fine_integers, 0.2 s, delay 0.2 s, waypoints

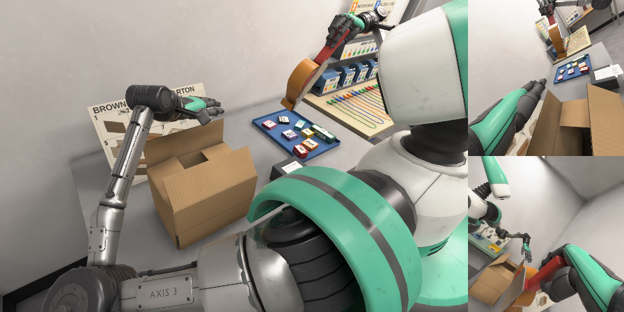R 469 -359 465, 4 72 -70, -1 70 72, 15, tips 8 31 123, 25 58 125, 7 63 126, -10 43 56, -22 41 51. L 460 138 303, 13 -20 -97, -50 83 -24, 29, tips 55 -104 74, 27 -143 97, 5 -153 102, -18 -145 97, -40 -121 88. Base. Camera -13 383 692, 59 -46 -66, -57 -82 7
46934,-35889,46497,126,28618,12069,1456,832,3115,12328,2464,5805,12528,742,6337,12614,-975,4308,5565,-2233,4148,5059,46003,13831,30282,-8111,29391,-3526,2937,5547,-10384,7425,2680,-14301,9704,488,-15340,10208,-1769,-14523,9726,-3962,-12094,8780,0,0,0

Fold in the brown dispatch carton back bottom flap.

46271,-36762,47738,253,28281,12967,29,2222,7108,10385,2017,3916,11627,485,3960,11336,-1006,4305,5604,-2143,4150,5083,45901,13833,30363,-8109,29386,-3524,2934,5510,-10401,7512,2672,-14298,9710,579,-15269,10278,-1783,-14481,9790,-4029,-12286,8511,24,-37,-1
